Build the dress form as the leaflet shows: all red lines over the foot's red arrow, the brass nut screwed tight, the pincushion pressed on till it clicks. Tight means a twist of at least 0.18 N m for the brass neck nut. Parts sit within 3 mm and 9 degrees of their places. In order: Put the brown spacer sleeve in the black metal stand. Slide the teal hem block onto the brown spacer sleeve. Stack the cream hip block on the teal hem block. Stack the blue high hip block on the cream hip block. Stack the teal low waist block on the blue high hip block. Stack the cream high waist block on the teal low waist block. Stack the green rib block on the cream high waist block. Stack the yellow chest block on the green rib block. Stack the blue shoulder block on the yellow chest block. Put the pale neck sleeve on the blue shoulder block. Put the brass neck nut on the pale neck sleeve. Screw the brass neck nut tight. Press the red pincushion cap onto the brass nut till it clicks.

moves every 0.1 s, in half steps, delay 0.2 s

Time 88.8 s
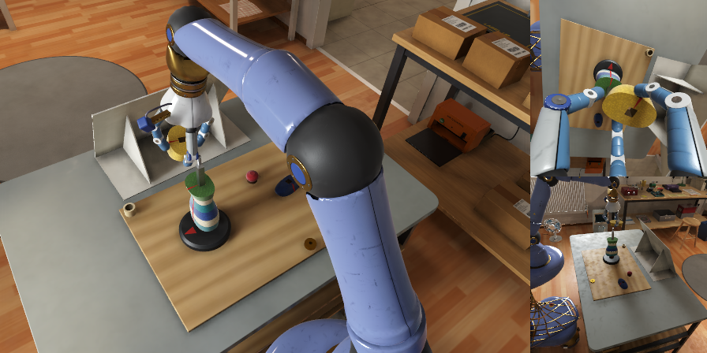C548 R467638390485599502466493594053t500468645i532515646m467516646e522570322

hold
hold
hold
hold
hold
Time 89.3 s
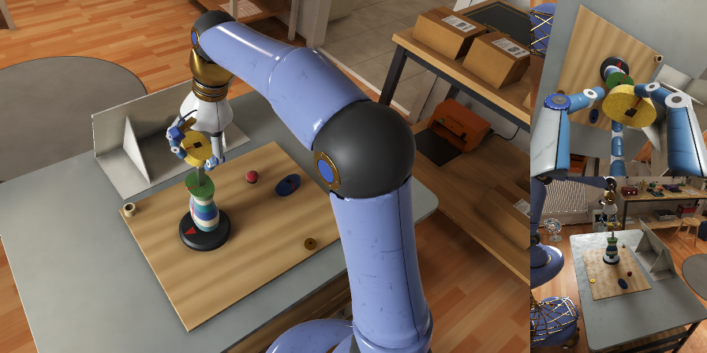C548 R476639388485599500448492585053t500468645i532515646m467516646e527567320

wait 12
R500504500498500498500
R502512500
R502526502500500498500
R502536500500500498500
R500536500
R500532500
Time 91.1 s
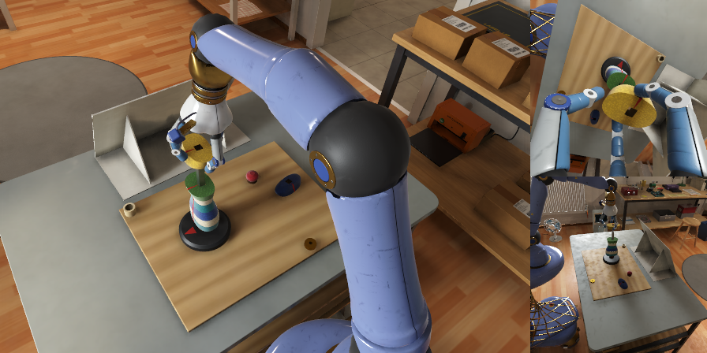C548 R476641388486599499448494585053t500468645i532515646m467516646e526568321

R500526500
R500524500
R500526500
R500532500
R502538500
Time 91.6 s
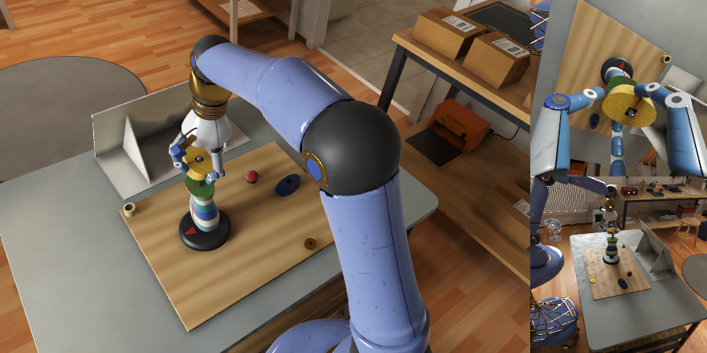C548 R476649388487599499448494585053t500468645i532515646m467516646e524569322

R502540500
R500538500
R500534500
R500524500
R500512500
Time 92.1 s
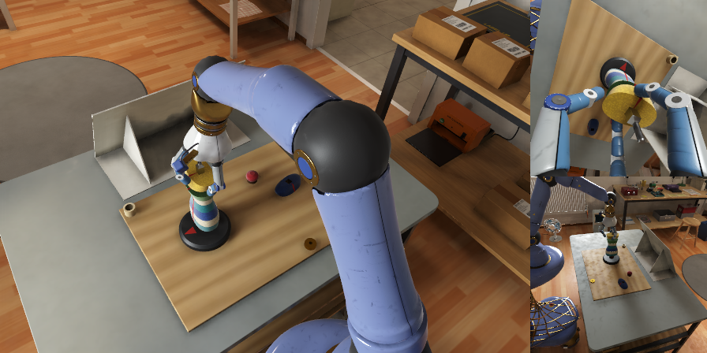C548 R476659389487599499448494585053t500468645i532515646m468516646e522570324

R500504498
hold
hold
hold
hold
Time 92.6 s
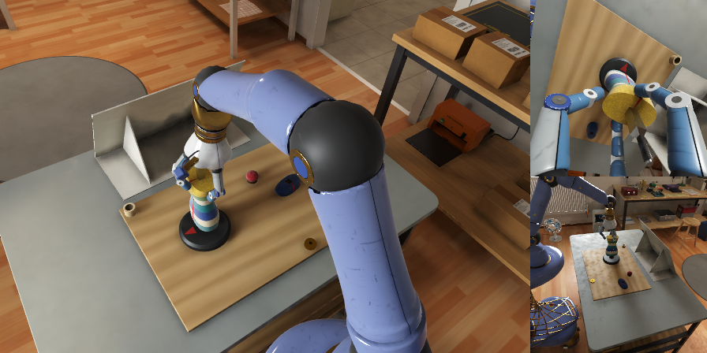C548 R476663389487599499448494585053t500468645i532515646m467516646e522571324

R500498500
R500496500t500498500i496501499m504500499
Rt500493501i501504500m499503500
Rt500490501i505506500m496505500
Rt500491501m496505500
Ri505504500m496504500
Ri502502500m498502500
hold
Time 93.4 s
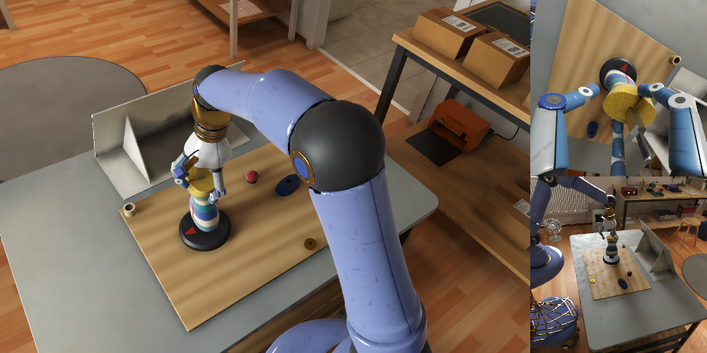C548 R476662389487599499448494585063t500461646i534519646m465519646e522571324

R502498500t500497500i503501500m498501500
R509488495t500491500i507504500m493504500
R522474489500498498500t500486500i512507500m488507500
R549466482501494496500t500483500i515509500m485509500
R577464484501488494500t500483500i516509500m484509500
R601480497501486492500i511506500
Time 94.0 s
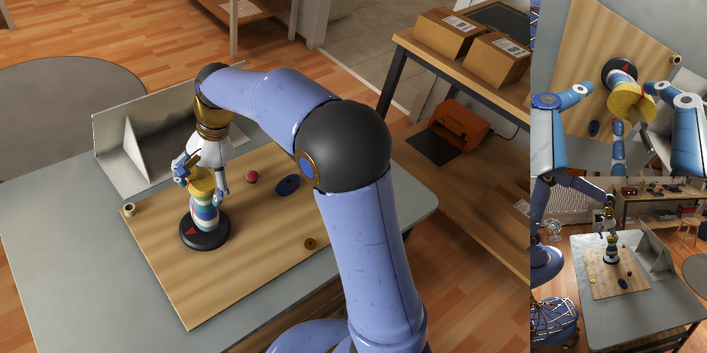C548 R478660387487599499447494585084t500449647i543525646m457525646e524569323

R611502515501484492500
R604530538501486492500
R589552556501490494500
R571568570501494496500
R561576577501494496500
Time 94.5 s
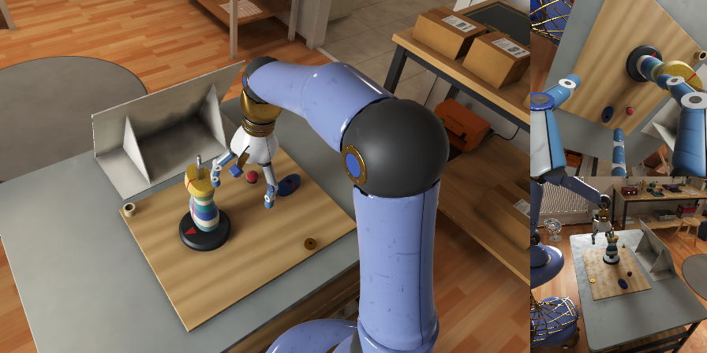C548 R499657388492600500438495579118t500433647i558533646m442533646e533566320

R554580578503494496500e469544579
R551582575503494496500
R553582574503494496500
R555584572503494496500
R556582568503492496500
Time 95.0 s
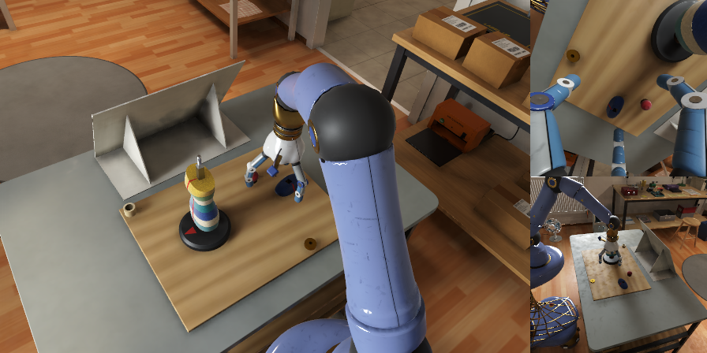C548 R518677408496600499433498574119t500432647i558534646m442534646e527575339

R550578563503492496500
R540560552
R526542536504496499500
R512520518504498499500
hold
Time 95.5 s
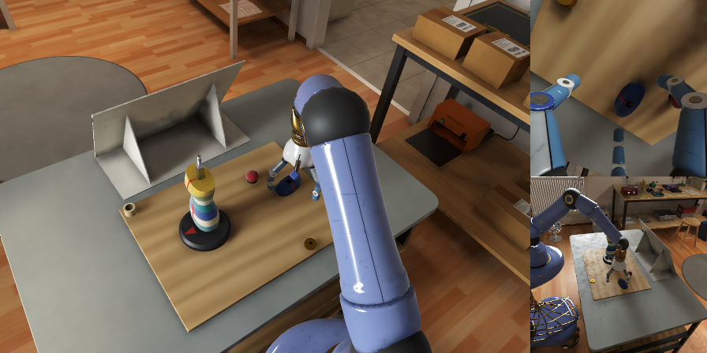C548 R530696424499600499429500570119t500432647i558534646m442534646e529591358

hold
R500500500
hold
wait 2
R500514500
R500528502
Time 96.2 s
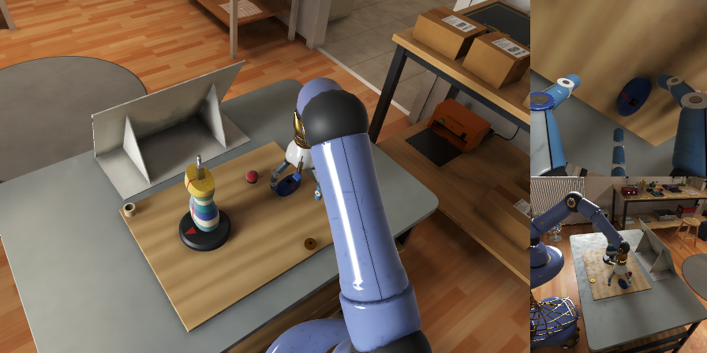C548 R532700428499600501428499569119t500432647i558534646m442534646e529593360

R500536502
R500534500t500504500i497498500m503498500
R500524498t500510500i492496500m508496500
R498512500t500513500i489494500m511494500
Rt500509500i495497500m505497500
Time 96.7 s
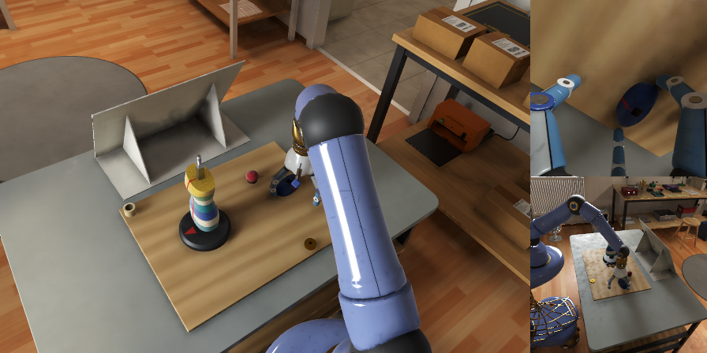C548 R532707428499600501428499569115t500434647i557533646m443533646e529596362

R500500500t500505500i500500501m500500501
Rt500494500i494498501m506498501
Rt500497501i489495501m511495501
Rt500501501i485492500m515492500
hold
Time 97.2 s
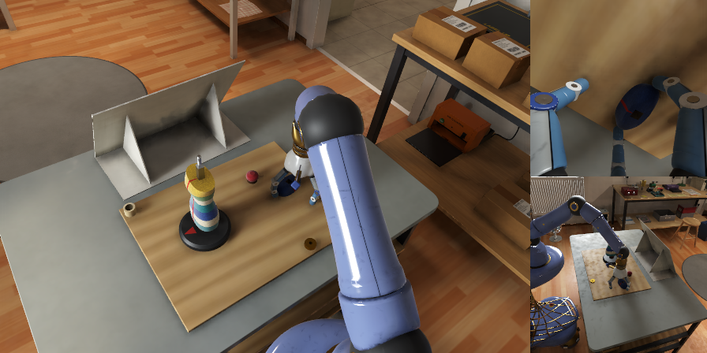C548 R532708428499600501428499569104t500442647i553530647m447530647e529597363

Rt500503500m514495500
hold
hold
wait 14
R500486498
R498470498500502500500
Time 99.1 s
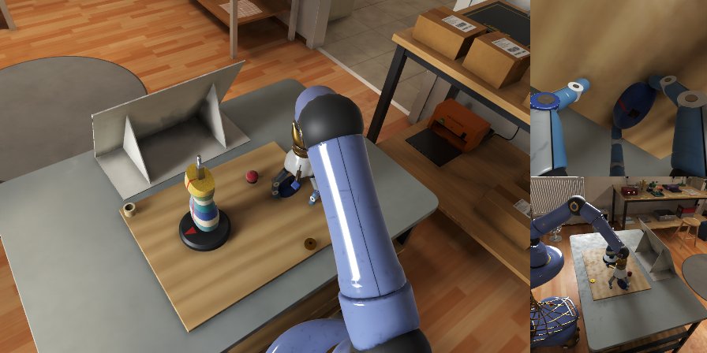C548 R532708428499600501428499569098t500445647i552525647m447526647e529597363

R491450493500510500500
R479436487500518500500
R465422475500530500500
R450414467500542500500
R439416458498552500500
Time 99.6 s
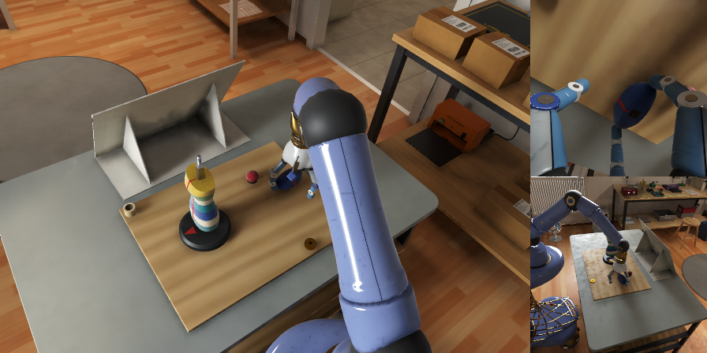C548 R530697426499600501434499576098t500445647i552525647m448526647e528591358

R431420455498558500500
R429422454498560500500
R429420456498560500500
R429420458498558500500
R429418458500558500500
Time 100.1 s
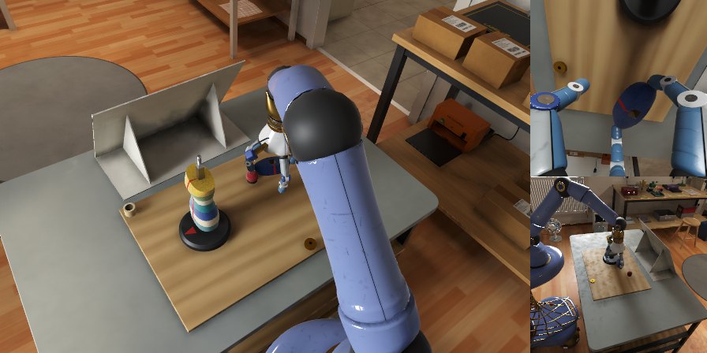C548 R513675414499600501478499597098t500445647i552525647m448526647e521580342

R429416460500556500500e481484447
R430418463498556500500
R428418464498556500500
R426418464500558500500
R422424462500560502500
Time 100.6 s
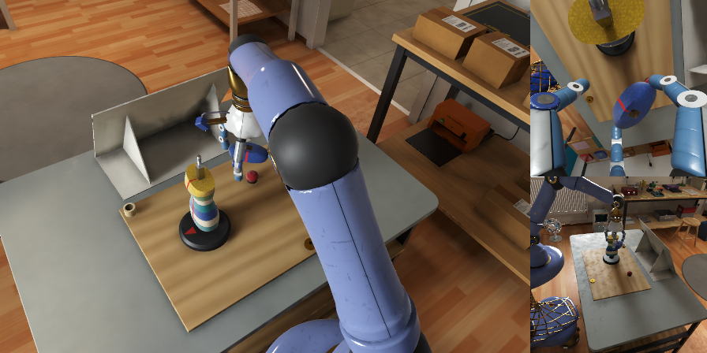C548 R495654404499600501528500596098t500445647i552525647m448526647e516575328

R420436463498562502500
R420458463498562500500
R424478466500558500500
R439496472500546500500
R460506481500530502500
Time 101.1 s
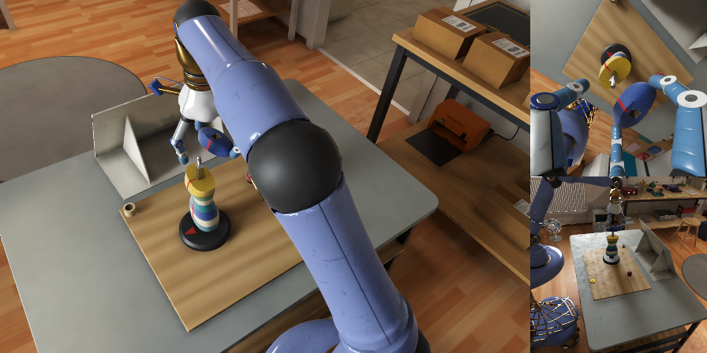C548 R477638395499600500570500571098t500445647i552525647m448526647e511575321

R481508491498516502500
hold
hold
hold
hold
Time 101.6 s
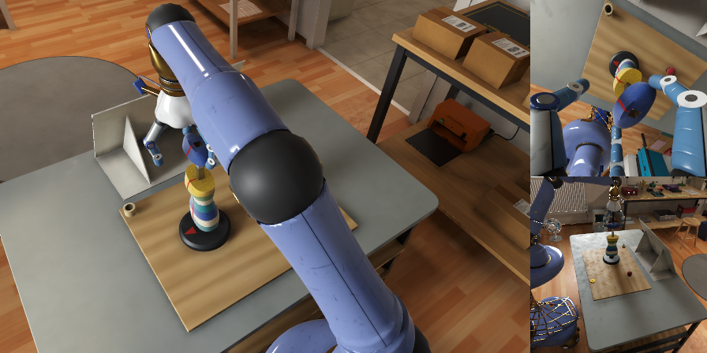C548 R468639390499600499586501552098t500445647i552525647m448526647e507577319

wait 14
R500506500502502498500
R500512500503504496500
R498524500503502496500
R498532500503502496500
R500536498
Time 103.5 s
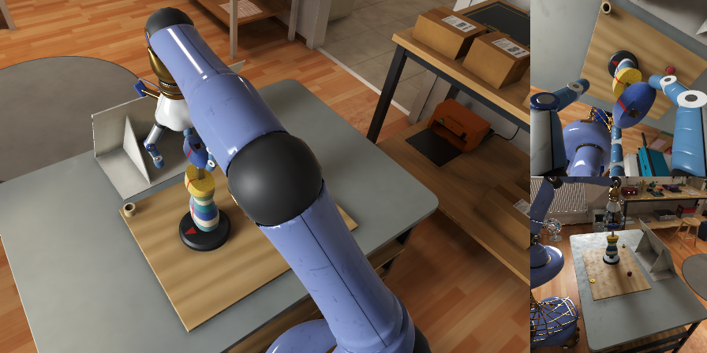C548 R468641390500600501586499550098t500445647i552525647m448526647e506577319

R500532498
R500528500
R500524500
R500526500
R500530500
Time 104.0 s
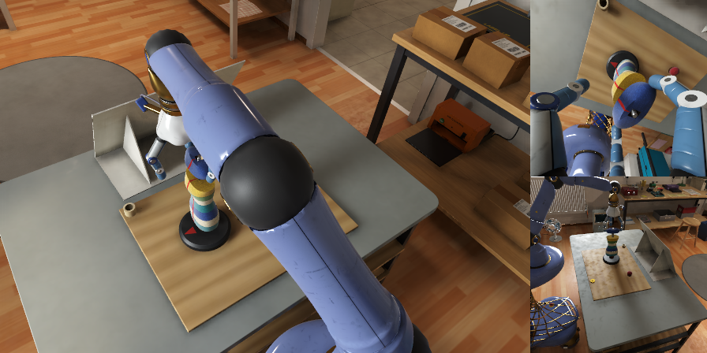C548 R468649390502600501587498550098t500445647i552525647m448526647e504578318

R500534500
R502534500
R500524500
R500512500
R500504500
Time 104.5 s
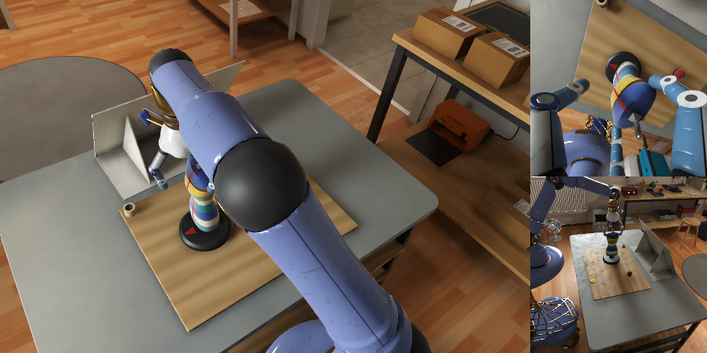C548 R468657390502600501587498550098t500445647i552525647m448525647e503580318

hold
hold
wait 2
R500498500i487496500m513496500
R500496500t500497500i491499500m509498500
Rt500493500i499503501m501503501
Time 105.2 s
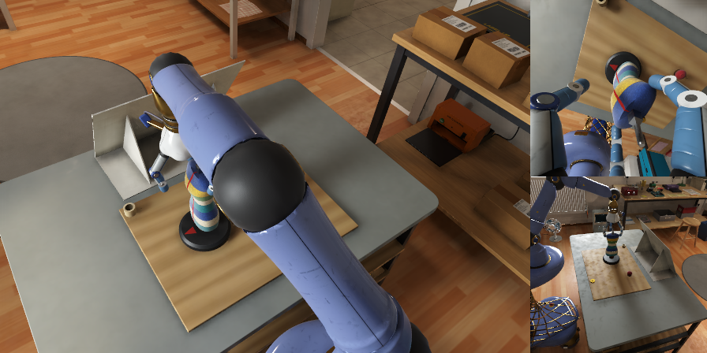C548 R468658390502600501587498550098t500445647i552525647m448525647e502580318

Rt500489499i505507500m495507500
Rt500491499i506507500m494507500
Ri505508499m495507499
Ri502504500m498503500
Rm500501500
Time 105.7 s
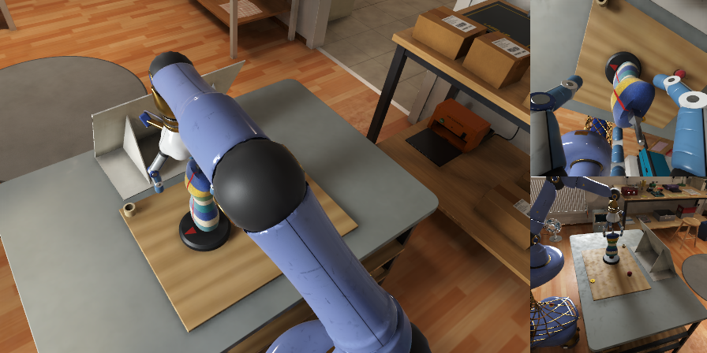C548 R468658390501600501587498550114t500435647i557531647m443531647e502580318

hold
R496494497i499499500
R491488495
R479488489
R470492486500498500500
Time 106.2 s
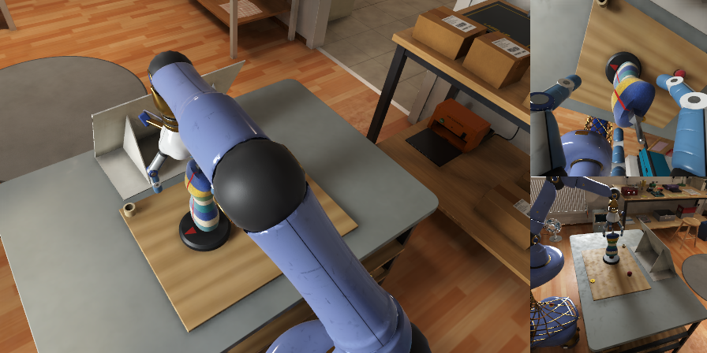C548 R467657390501600501587498550117t500434647i558534647m442533647e502580318

R462504483
R460516485500496500500e477516491
R459526487502494502500
R461530489502492502500t500502500i498499500m502499500
R465532493502490502500t500508500i493496500m507496500
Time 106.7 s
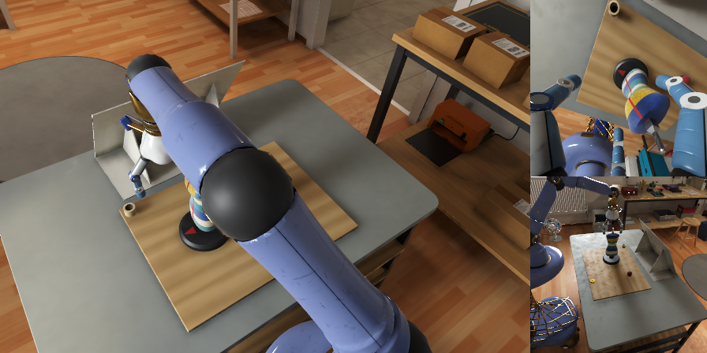C548 R458658386502600502586498552117t500434647i557533647m442533647e499582317

R464534499502490502500t500511500i490494500m510494500
R467536504502488502500t500510500i490494500m510494500
R469536508502484502500t500506500i490494500m510494500
R472534514502482502500t500504500i490494500m510494500
R471534518502480502500t500504500i490494500m510494500
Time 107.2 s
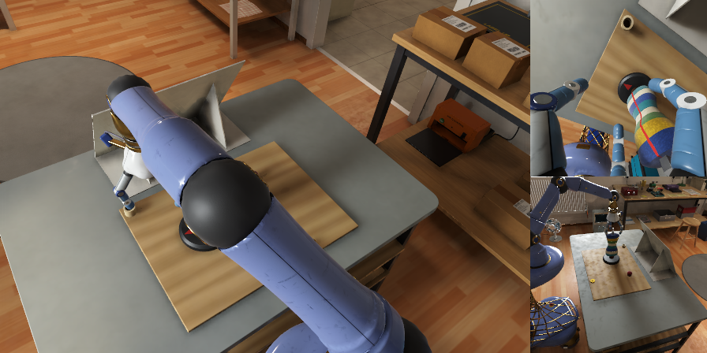C548 R449667385500600503580498560094t500445647i547527647m452527647e494587318

R473534521504480503500t500506500i490494500m510494500
R475534523504480503500t500508500i489494500m511494500
R477532523503480504500t500511500i489494500m511494500
R477534525504480503500t500512500i490494500m511494500
R477532525504480503500t500512500i495497500m505497500
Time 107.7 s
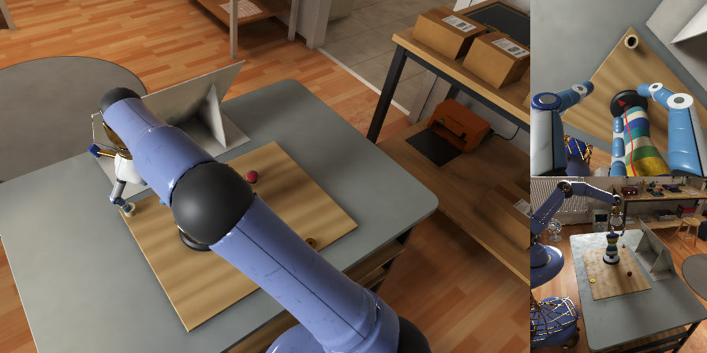C548 R442676390498600505568498573065t500453647i532519647m467519647e489594323

R475534523504480503500t500512500i496498500m504498500
R475534521504480503500t500502500i496498499m504498499
R473534519504480503500t500504498i491495497m509495497
R473534519504482503500t500504500i499500500m501499500
R473536519504482503500t500504499i498499499m502499499
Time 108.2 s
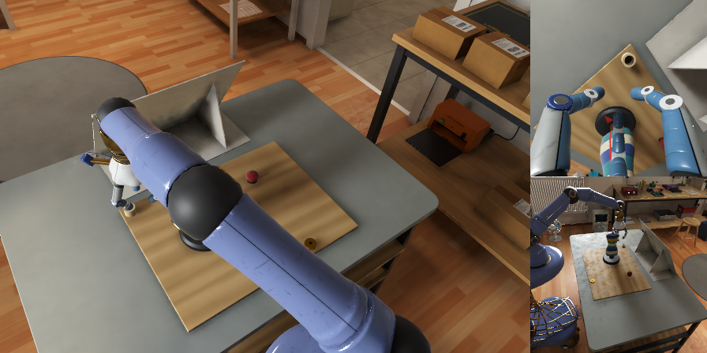C548 R435684396495600507554496584042t500468647i523514647m476514647e486602329

R473536519504482503500t500499501i504502501m496502501
R473536519506482503500t500499500i501501500m499501500
R473534519506482503500t500501501i503501501m498501501
R474532517504482501500
R480526514502486500500
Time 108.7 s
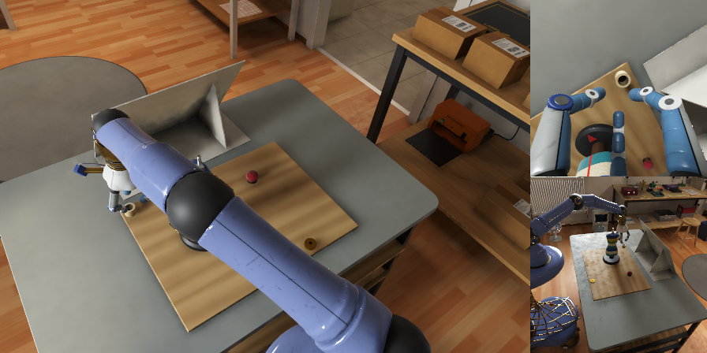C548 R428694401493599510540494592038t500470646i522513646m477513646e484612335

R487518510502490502500t500501500
R493508505502494502500
hold
hold
hold
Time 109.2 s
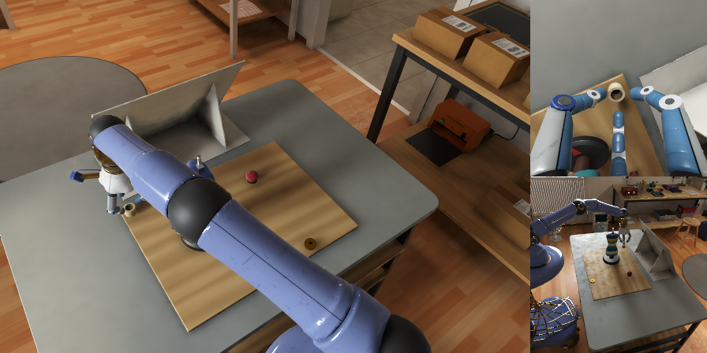C548 R424699404491599511531492595039t500472647i524513647m477513647e483620339

hold
R500514500
R500528500
R500536500
R500534500t500503500i498499500m502499500
R500522500t500509500i493496500m507496500
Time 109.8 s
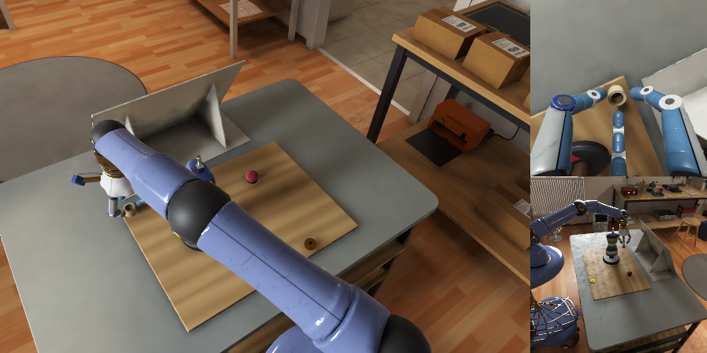C548 R424702404491599511531492595039t500472647i524513647m477513647e483621339

R502512500t500512500i490494500m510494500
Rt500507500i494497500m505497500
R500500500t500503498i495498497m505497497
Rt500506496i491495495m508495495
Rt500508496i489494494m511494494
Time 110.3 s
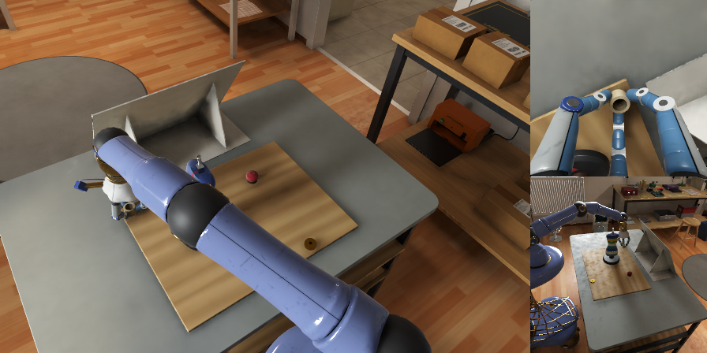C548 R424706404491599511531492595025t500480648i519510648m482510648e482623339

Ri490494495
Rt500507497
hold
hold
R502486500
R502470500
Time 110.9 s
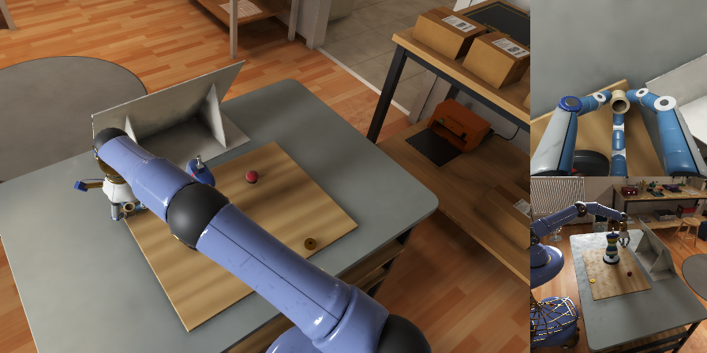C548 R424707404491599511531492595024t500481646i518510646m482510646e482623339

R508448499500496500500
R517430496500490500500
R534412490498482498500
R550402486498474498500e530414474
R560396486498468498500
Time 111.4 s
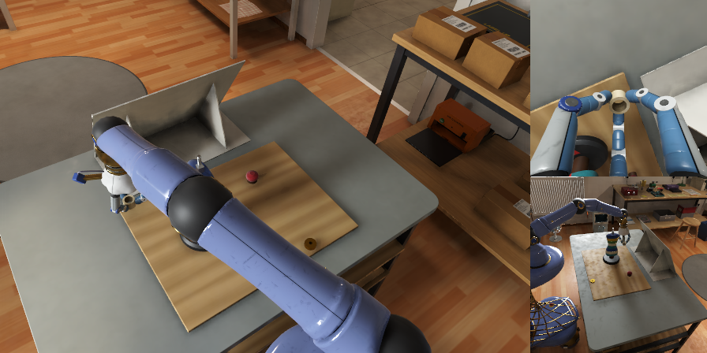C548 R425697404490599511528492596024t500481646i518510646m482510646e484616338

R567396483498464498500
R567396483498464498500
R565394484498466498500
R565392484498466498500
R565394484498466498500
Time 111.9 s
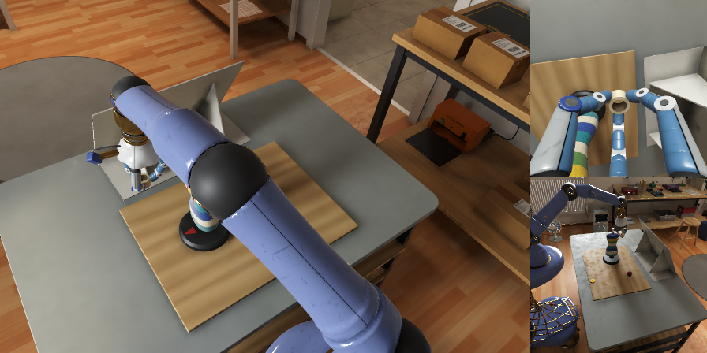C548 R441671400488599508500492600024t500481646i518510646m482510646e495593331

R569396485498464498500
R573400483500462500500
R581420484500462500500
R585444485498464500500
R570474489498472498500
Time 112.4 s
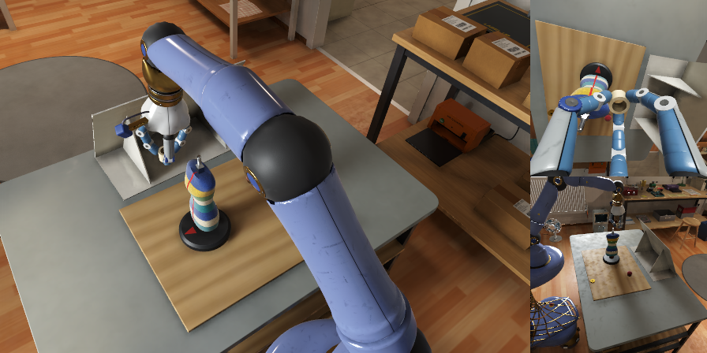C548 R458644396486599505469491595024t500480646i518510646m482510646e512576326

R549496492498482498500
R527504497500490498500
hold
hold
hold
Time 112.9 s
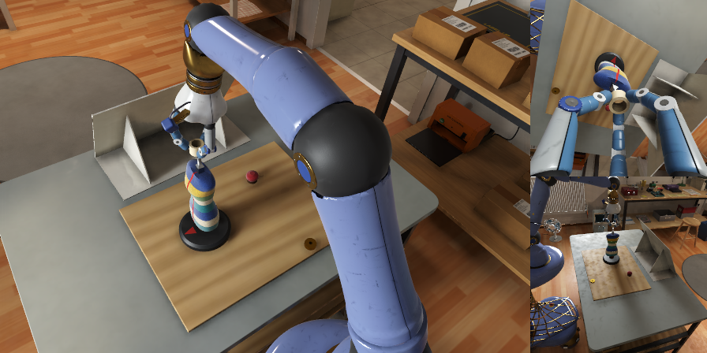C548 R473638393485599502449490585024t500480646i518510646m482510646e523570322

hold
R500504500
R500512500500500498500
R500524498501500496500
R500532498
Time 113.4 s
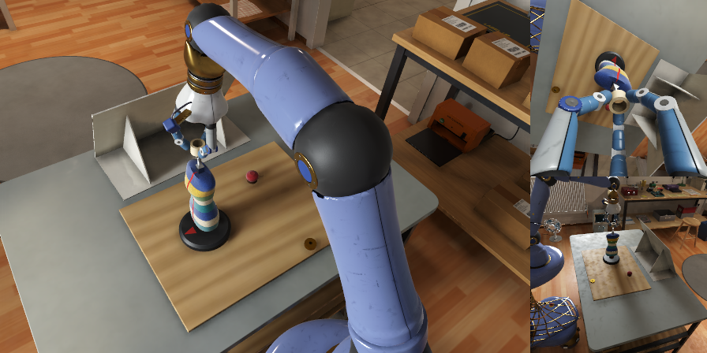C548 R473638393485599502449491585024t500480646i518510646m482510646e523570322

R500534500
R500532500
R500528500
R500524500
R500522498
